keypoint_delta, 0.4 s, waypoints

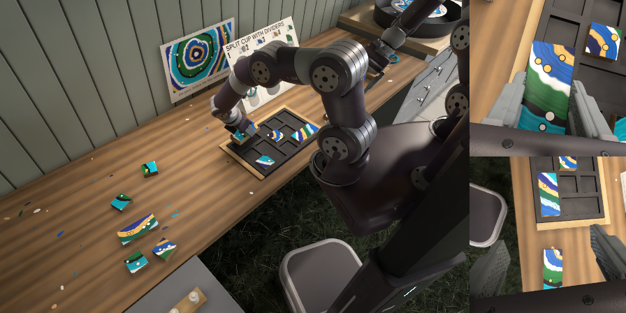R 419 607 911, -53 84 -15, -68 -31 67, 94. L 34 763 837, 37 83 42, 74 1 -67, 50. Base. Camera 844, -1 74 67, 100 1 0

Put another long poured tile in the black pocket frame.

R500500500 L504523506499501493521501488 B500500500
